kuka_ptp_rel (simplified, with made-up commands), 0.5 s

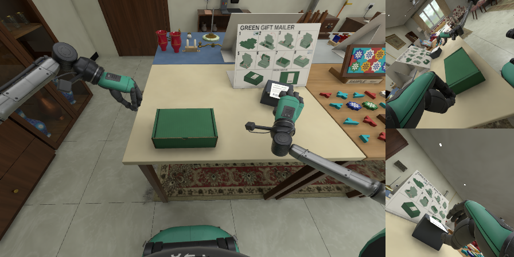R joints 20 61 -42 110 130 69 -73, 568 -379 902, 76 -40 -51, 45 -24 86, 36, tips 15 21 125, 21 73 126, 4 73 125, -13 73 121, -27 75 109. L joints 66 49 -52 82 106 -77 -61, 542 187 922, 1 -12 -99, -10 99 -12, 0, tips 14 -40 124, 21 -50 125, 5 -49 125, -13 -51 122, -27 -53 109. Torso joints 236. Base. Head -3 43. Camera 140 -4 1281, 63 -4 -77, -5 -100 1

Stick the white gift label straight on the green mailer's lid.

R: PTP_REL {A1 5.13, A2 -5.82, A3 -0.67, A4 -12.58, A5 -2.77, A6 -7.42, A7 2.84}
R: GRIP(33.6)
R: SET_thumb({thumb_x -0.3, thumb_y 0.9, thumb_z 0.0})
R: SET_index({index_x 0.0, index_y -2.1, index_z 0.0})
R: SET_middle({middle_x 0.0, middle_y -1.5, middle_z 0.0})
R: SET_ring({ring_x 0.0, ring_y -1.0, ring_z 0.0})
R: SET_little({little_x 0.1, little_y -2.1, little_z 0.0})
L: PTP_REL {A1 -0.09, A2 0.15, A3 0.04, A4 0.22, A5 0.04, A6 0.07, A7 0.04}
